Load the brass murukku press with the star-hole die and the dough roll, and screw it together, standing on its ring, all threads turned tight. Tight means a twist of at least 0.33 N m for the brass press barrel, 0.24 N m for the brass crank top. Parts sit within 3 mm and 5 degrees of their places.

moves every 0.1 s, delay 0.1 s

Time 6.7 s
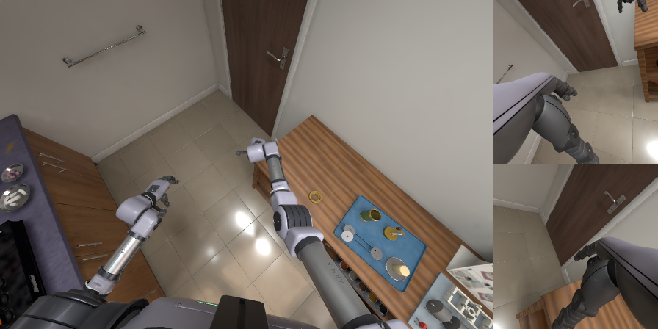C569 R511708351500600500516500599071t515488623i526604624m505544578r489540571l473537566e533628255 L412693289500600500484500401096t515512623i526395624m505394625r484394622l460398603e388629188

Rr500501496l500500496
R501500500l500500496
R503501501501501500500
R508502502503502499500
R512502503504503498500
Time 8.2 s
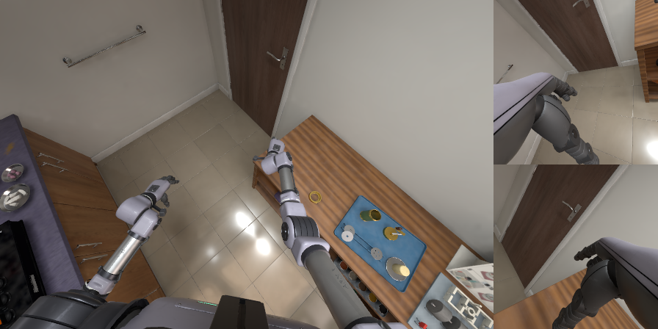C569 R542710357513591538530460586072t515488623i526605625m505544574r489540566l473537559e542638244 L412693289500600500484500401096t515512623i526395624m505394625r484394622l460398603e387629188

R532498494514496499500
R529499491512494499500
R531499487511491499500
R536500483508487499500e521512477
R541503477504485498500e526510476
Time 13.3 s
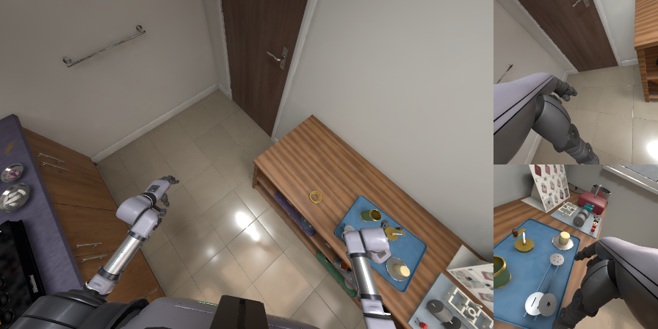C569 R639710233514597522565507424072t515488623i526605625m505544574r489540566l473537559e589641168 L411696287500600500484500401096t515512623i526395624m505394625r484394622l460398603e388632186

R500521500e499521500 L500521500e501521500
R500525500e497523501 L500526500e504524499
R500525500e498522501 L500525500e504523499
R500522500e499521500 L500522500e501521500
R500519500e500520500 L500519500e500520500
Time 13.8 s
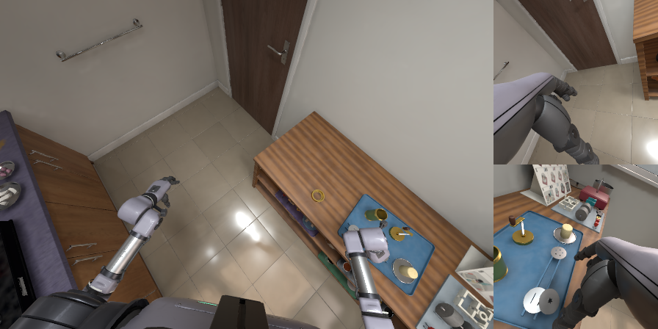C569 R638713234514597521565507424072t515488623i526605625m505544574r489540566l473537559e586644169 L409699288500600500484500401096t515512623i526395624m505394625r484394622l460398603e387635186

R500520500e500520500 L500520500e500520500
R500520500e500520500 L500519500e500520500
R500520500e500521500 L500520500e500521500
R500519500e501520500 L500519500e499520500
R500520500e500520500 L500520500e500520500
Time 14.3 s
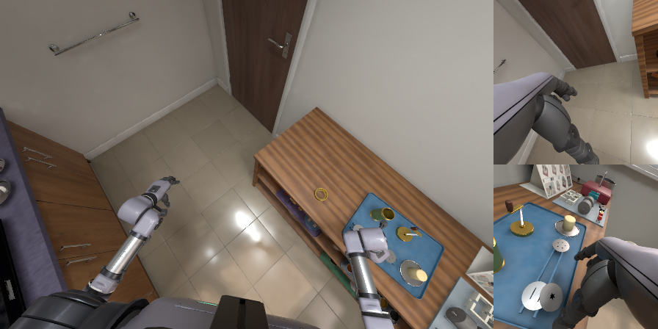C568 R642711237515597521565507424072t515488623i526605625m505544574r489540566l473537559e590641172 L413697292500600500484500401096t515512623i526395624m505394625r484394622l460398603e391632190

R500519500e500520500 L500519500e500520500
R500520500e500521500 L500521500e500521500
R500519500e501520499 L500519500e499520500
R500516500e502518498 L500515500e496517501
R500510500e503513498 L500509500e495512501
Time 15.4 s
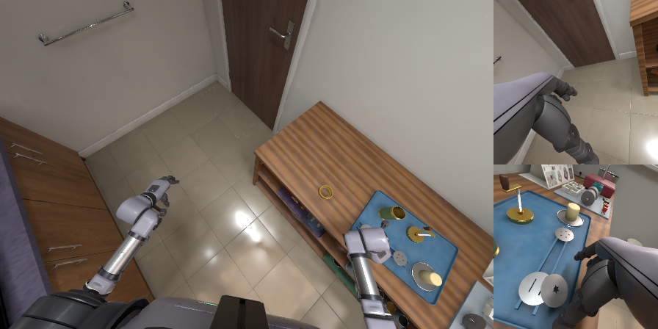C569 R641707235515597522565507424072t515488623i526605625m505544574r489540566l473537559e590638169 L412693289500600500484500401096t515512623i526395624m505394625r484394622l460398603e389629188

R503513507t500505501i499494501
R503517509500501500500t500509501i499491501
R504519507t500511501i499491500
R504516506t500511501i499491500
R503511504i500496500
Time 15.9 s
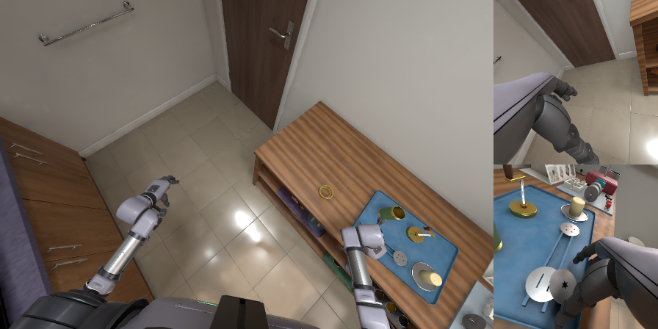C569 R642715238514597521564507424056t515498625i525594626m505544574r489540566l473537559e586643177 L412693289500600500484500401096t515512623i526395624m505394625r484394622l460398603e389629188

R502506502i500496500
Rt500495499i500498500
Rt500505501i499487500m500500499r500500499l500500499
Rt500498499i500499500m500500501r500499500l500501500
Rt500499499i500503500m500500501l500500501
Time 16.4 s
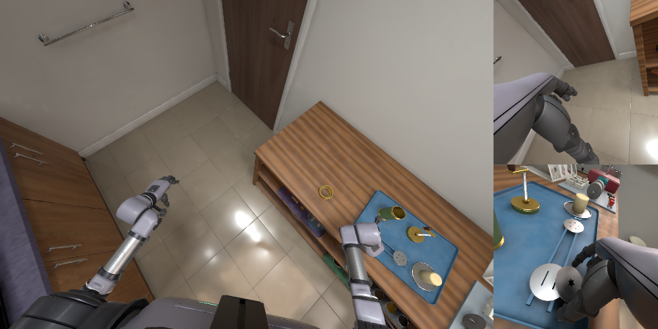C569 R643717239515597521564507424044t515504626i524583626m505544574r489540566l473537559e586643178 L412693289500600500484500401096t515512623i526395624m505394625r484394622l460398603e389629188

Rt500498499r500500501l500500501
Rt500502500
Rt500502500
R499500499500497499500
R498501498500494498500
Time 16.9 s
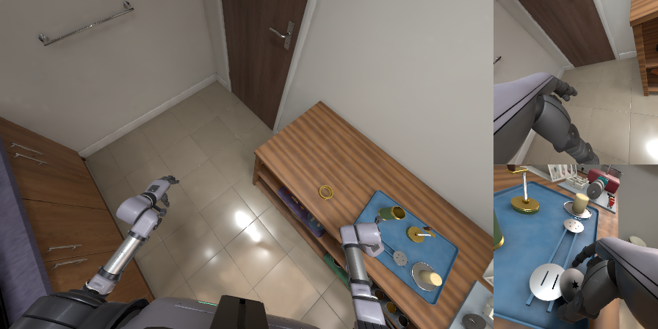C569 R643717239515597522566507425048t515504625i524589626m505544575r489540567l473537560e585643177 L412693289500600500484500401096t515512623i526395624m505394625r484394622l460398603e389629188

R498501497500492497500
R497501497501490496500
R497501497501490496500
R498501497501492497500
R499500499501495498500
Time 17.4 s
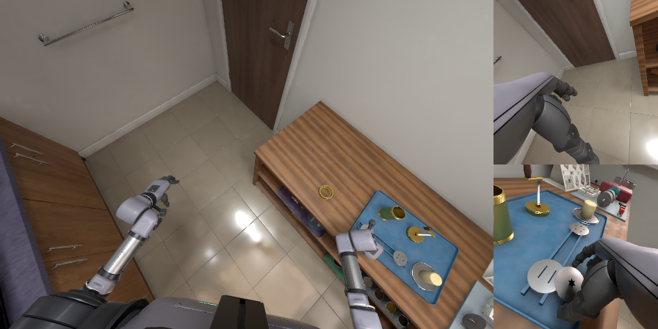C569 R642717237517595525577503437047t515504625i524589626m505544575r489540567l473537560e583642171 L412693289500600500484500401096t515512623i526395624m505394625r484394622l460398603e389629188

R500500500
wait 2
Rt500499500i500501500
R500500499t500502500i500497500
Rt500506500i500494500
Rt500509500i499491500
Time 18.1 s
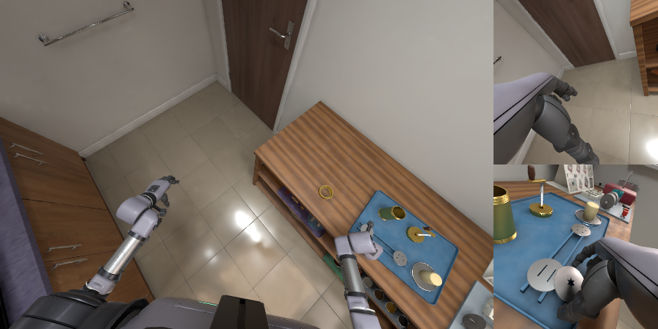C569 R641717237517595526579502438044t515506625i524586626m505544575r489540567l473537560e582642170 L412693289500600500484500401096t515512623i526395624m505394625r484394622l460398603e389629188

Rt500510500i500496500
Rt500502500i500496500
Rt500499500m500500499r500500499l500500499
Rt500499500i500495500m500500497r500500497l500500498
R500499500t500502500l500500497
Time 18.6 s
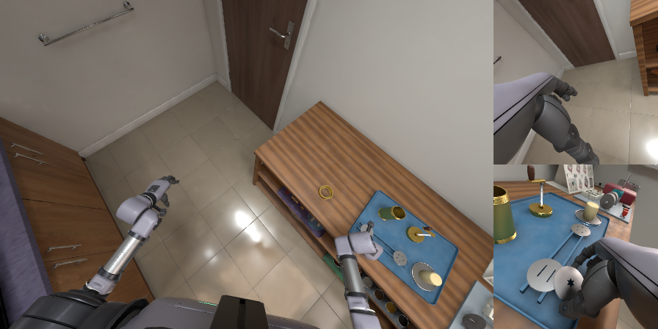C569 R642717237517595526579503438039t515508625i524581626m505544573r489540565l473537559e583642170 L412693289500600500484500401096t515512623i526395624m505394625r484394622l460398603e389629188

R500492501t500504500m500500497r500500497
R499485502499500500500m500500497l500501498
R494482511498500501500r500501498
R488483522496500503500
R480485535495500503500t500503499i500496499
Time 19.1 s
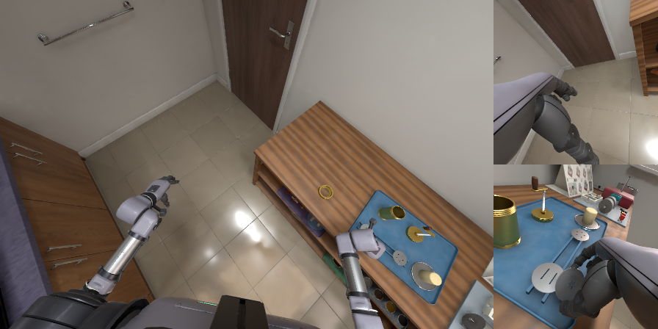C569 R639710242515596523579502438034t515512625i523578626m505544569r489541562l473538556e583643173 L412693289500600500484500401096t515512623i526395624m505394625r484394622l460398603e389629188

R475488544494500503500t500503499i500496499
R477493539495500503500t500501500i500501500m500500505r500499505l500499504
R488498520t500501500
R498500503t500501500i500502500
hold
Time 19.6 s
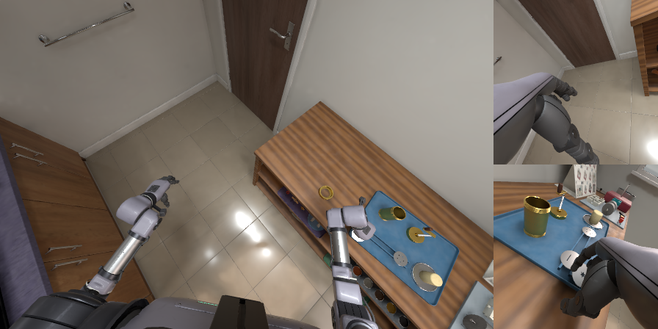C569 R630707256512598516579501438031t515514624i523578626m505544574r489540566l473537560e575649188 L412693289500600500484500401096t515512623i526395624m505394625r484394622l460398603e389629187

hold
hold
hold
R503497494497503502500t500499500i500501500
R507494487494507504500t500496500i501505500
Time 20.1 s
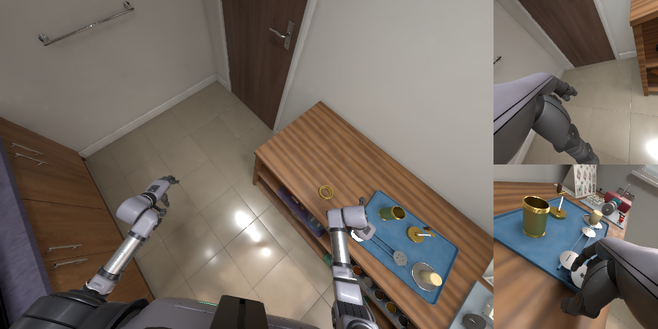C569 R631706255511598515577501437031t515515624i523578625m505544574r489540566l473537560e576649188 L412693289500600500484500401096t515512623i526395624m505394625r484394622l460398603e389629188

R512494479492510505500t500492500i501508500
R515498473491511506500t500490500i501510500
R513501476492510506500
R509503484494508506500
R503503493
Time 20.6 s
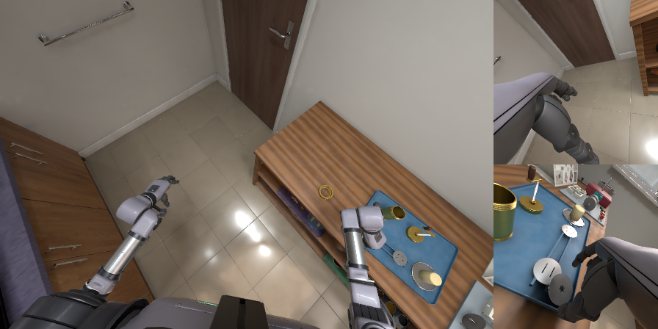C569 R637706243502600500565499424047t515504624i524589625m505544574r489540566l473537560e586645188 L412693289500600500484500401096t515512623i526395624m505394625r484394622l460398603e389629188

R501501498499501501500
hold
hold
R494504506503501502500
R488508512506502505500
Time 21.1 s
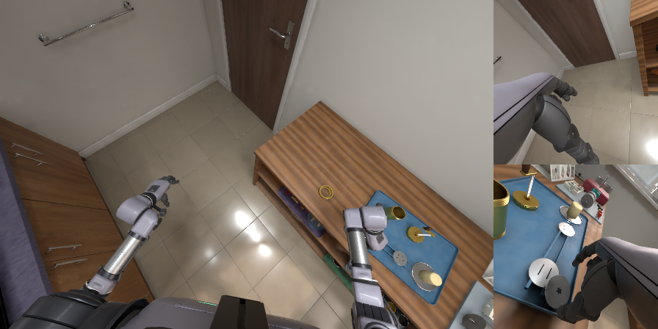C569 R636707243500600501564501423047t515504624i524589625m505544574r489540566l473537560e587645188 L412693289500600500484500401096t515512623i526395624m505394625r484394622l460398603e389629188

R484509515508502507500
R485509516509502507500
R491510510
R496511504502500502500
R499508501
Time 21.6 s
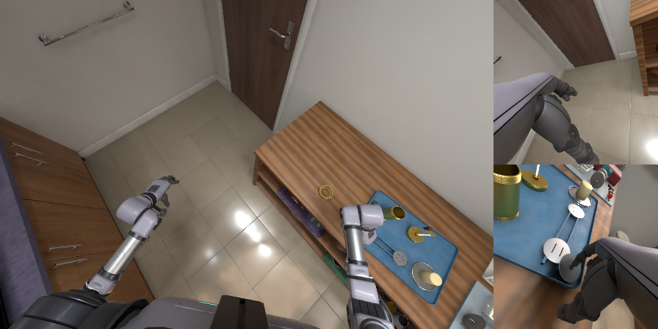C569 R629712250491599512561515422047t515504624i524589625m505544574r489540566l473537560e584646190 L412693289500600500484500401096t515512623i526395624m505394625r484394622l460398603e389629188

hold
hold
hold
hold
Ri500500501
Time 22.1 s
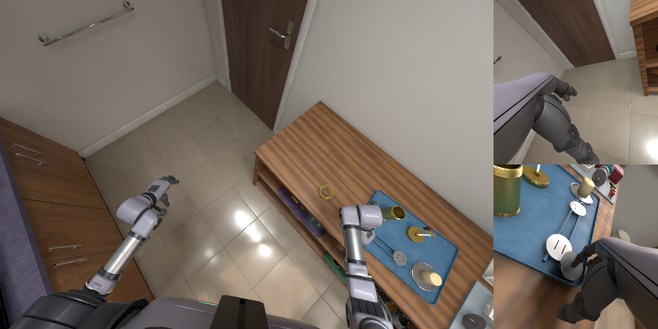C569 R630713250490599512561515422047t515504624i524589625m505544574r489540566l473537560e584646191 L412693289500600500484500401096t515512623i526395624m505394625r484394622l460398603e389629188

hold
R502501498
R504500497
R505500497
R505500497
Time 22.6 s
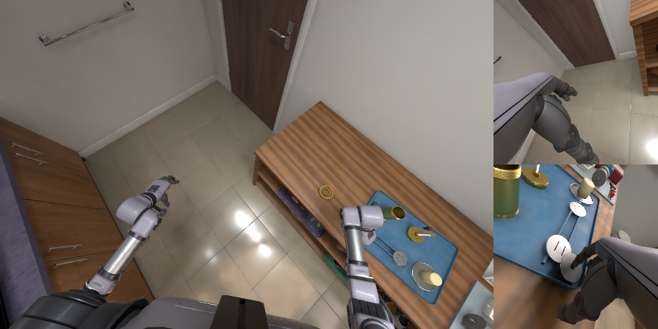C569 R631713249491599512561515422047t515504624i524588626m505544574r489540566l473537560e585645190 L412693289500600500484500401096t515512623i526395624m505394625r484394622l460398603e389629188

R505500497
R506500497i500502499
R506500497
R505499497
R505499497
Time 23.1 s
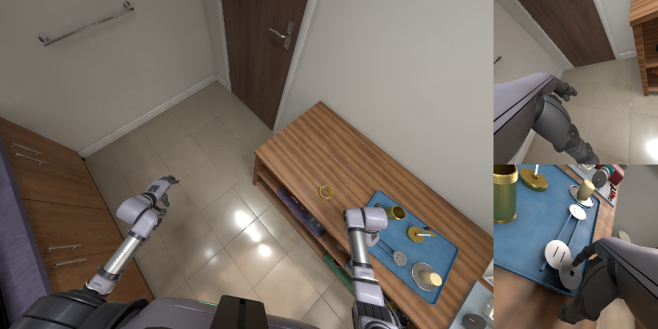C569 R634713247490599512561515422048t515504624i524589625m505544574r489540566l473537560e588644188 L412693289500600500484500401096t515512623i526395624m505394625r484394622l460398603e389629188

R505499497
R504498498
R501497498500500499500
R501496494502501494500
R501495489504501489500i500499500
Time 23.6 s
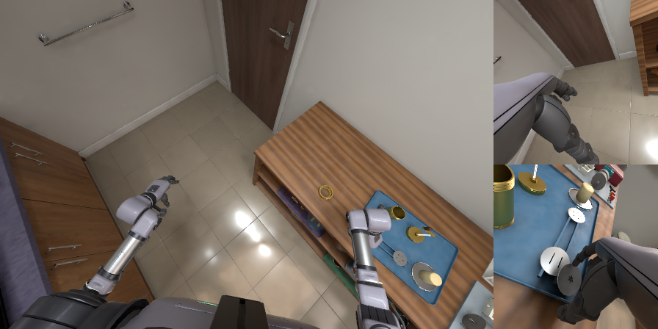C569 R636711245494599513561514422048t515504624i524590625m505544574r489540566l473537560e589643185 L412693289500600500484500401096t515512623i526395624m505394625r484394622l460398603e389629188

R502495482505502483500
R503495479506502478500
R503493482506501481500
R502491488505501487500
R502494494502501493500
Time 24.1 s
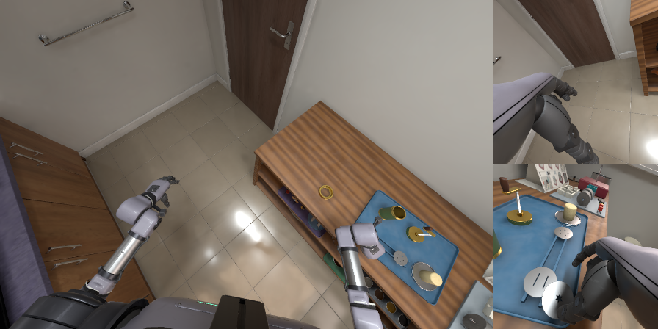C569 R638707236525594522562502421048t515504624i524589625m505544574r489540566l473537560e583643172 L412693289500600500484500401096t515512623i526395624m505394625r484394622l460398603e389629188

hold
R500500500
hold
R500500501
R497500508499499502500
R493499516496499505500
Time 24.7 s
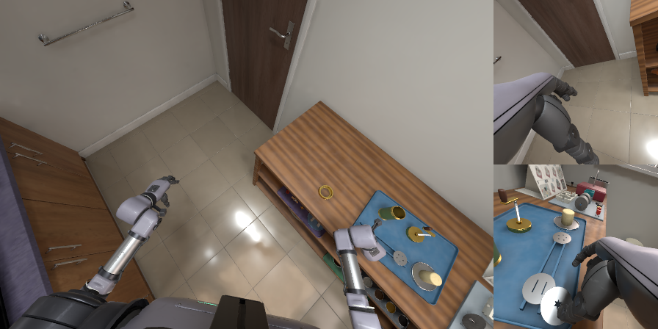C569 R638707237527594522561501421048t515504624i524589625m505544574r489540566l473537560e582643173 L412693289500600500484500401096t515512623i526395624m505394625r484394622l460398603e389629188

R489501528494499506500
R485504537494499507500
R483508541493498508500
R484511538493498508500
R489512527495499506500
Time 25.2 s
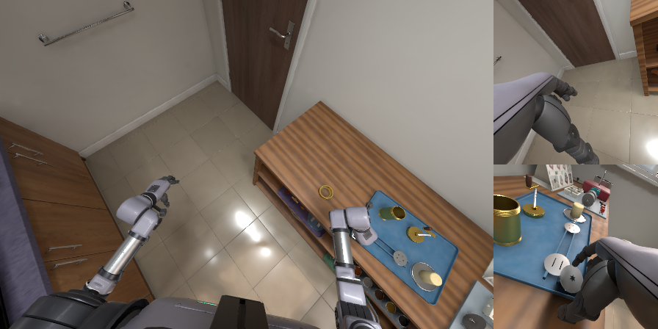C569 R631709254514598512564500423048t515504624i524589625m505544574r489540566l473537560e575649196 L412693289500600500484500401096t515512623i526395624m505394625r484394622l460398603e389629187

R494513514496499503500
R498513504
R499511501500500501500
R500508500
R500505500
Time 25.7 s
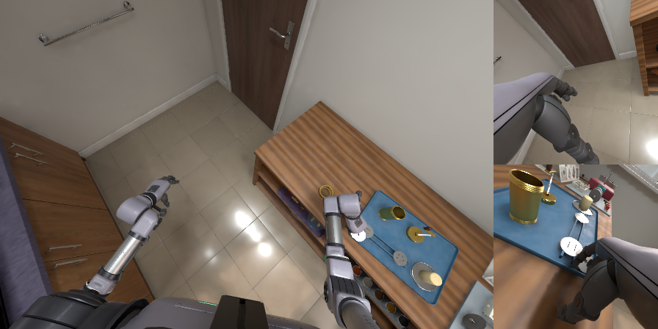C569 R628716259509599507564500423048t515504624i524589625m505544574r489540566l473537560e573650204 L412693289500600500484500401096t515512623i526395624m505394625r484394622l460398603e389629188

R499502499
R498501498
R497500496
R497500495
R498501494
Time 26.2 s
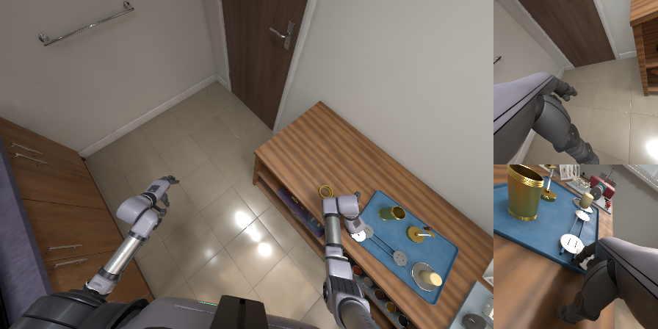C569 R627717258509599507564500423048t515504624i524589625m505544574r489540566l473537560e572650202 L412693289500600500484500401096t515512623i526395624m505394625r484394622l460398603e389629188

R499500493
R501500493
R503500494
R505500495
R505500496
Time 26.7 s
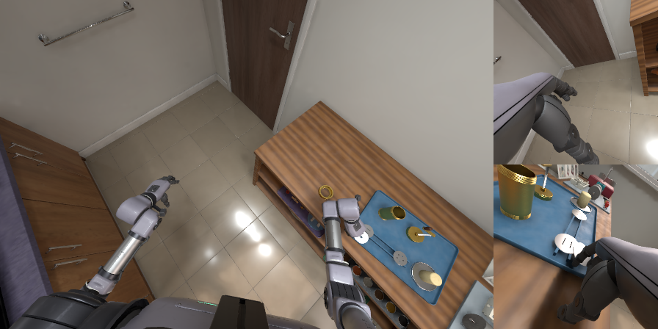C569 R627717255509599507564500423047t515504624i524588625m505544574r489540566l473537560e573650199 L412693289500600500484500401096t515512623i526395624m505394625r484394622l460398603e389629188

R503499497
hold
R499496500
R499491501
R500487500500500499500
